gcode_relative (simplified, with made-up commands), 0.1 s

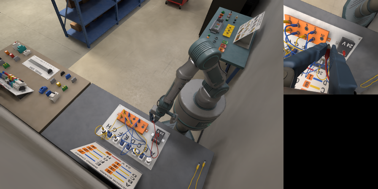R 63 -389 176, -2 -17 -99, 68 72 -14, 12. Base. Camera 493 -655 1254, -52 18 -84, 25 97 5

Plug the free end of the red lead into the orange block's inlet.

G91 G1 X-5.8 Y-11.5 Z-8.0 A-1.8 B-2.9 C-0.2 S0.0
